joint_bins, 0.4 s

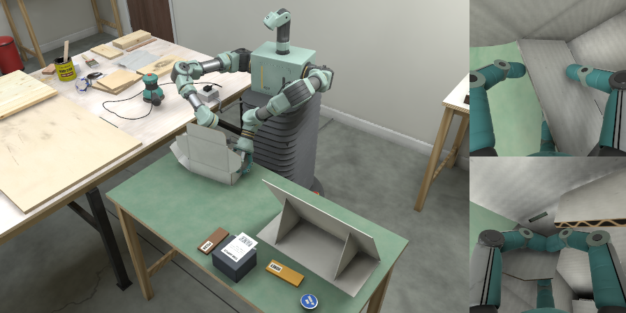R joints 101 24 -121 97 -123 72 117, 579 -134 13, 31 -6 -95, -47 86 -21, 0, tips 0 -8 127, 5 2 127, -11 -1 137. L joints 110 9 -132 116 -154 77 16, 548 49 47, 66 3 -75, 4 -100 0, 59, tips 0 34 141, 34 -20 141, -34 -20 141. Torso joints 282. Base. Camera 1721 837 1236, -65 -44 -62, -53 85 -4

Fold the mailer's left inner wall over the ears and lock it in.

128 128 128 128 128 128 128 24 128 128 128 128 128 128 128 128 128 134 100 102 143 95 151 172 112 128 131 130 128 128 128 128 128 128 128 128 128 128
